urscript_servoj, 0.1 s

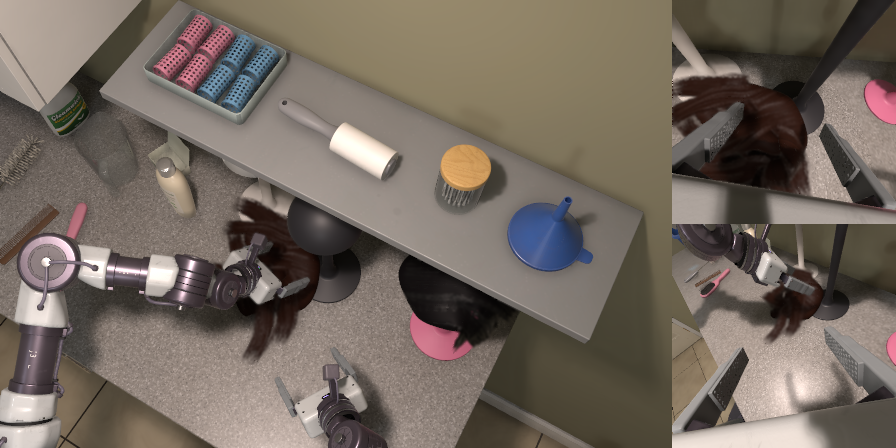R joints 128 58 -109 134 -37 4 117, 472 -93 223, 41 67 -62, 85 -53 0, 104. L joints 114 26 -113 105 -52 -21 150, 656 82 126, 67 -19 -72, -27 -96 -1, 104. Torso joints 696. Camera 242 -297 1473, 37 22 -90, 50 -87 -1
servoj([2.2426, 1.0192, -1.9103, 2.3399, -0.6415, 0.0627, 2.0497]) # right
rq_move(0) # right
servoj([1.9958, 0.4606, -1.9753, 1.8288, -0.9055, -0.3657, 2.6185]) # left
rq_move(0) # left
set_torso([0.696])

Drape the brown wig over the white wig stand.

servoj([2.2379, 1.0155, -1.9107, 2.3354, -0.6394, 0.0606, 2.0463]) # right
servoj([1.9924, 0.4655, -1.9763, 1.8238, -0.9004, -0.3647, 2.6082]) # left
